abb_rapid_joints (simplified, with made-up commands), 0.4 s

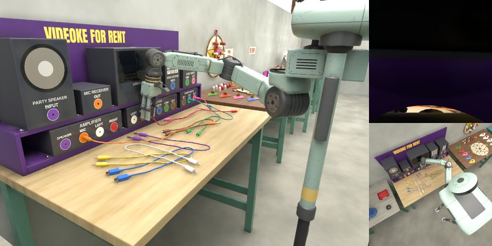R joints 42 101 -81 97 95 -92 56, 774 75 69, 17 1 -99, 2 -100 0, 38. Torso joints 561. Base. Camera 93 906 369, 49 -82 -31, -86 -52 1
MoveAbsJ [41.6,101.3,-80.7,97.2,94.6,-92.1,55.7], v10, fine, tool0;
g_MoveTo 37.8;
Set_torso [561.0];
Set_base [0.0,0.0,0.0];

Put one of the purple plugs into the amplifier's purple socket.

MoveAbsJ [42.9,102.5,-78.3,99.0,96.3,-93.9,56.6], v60, fine, tool0;
Set_base [0.2,0.0,0.0];
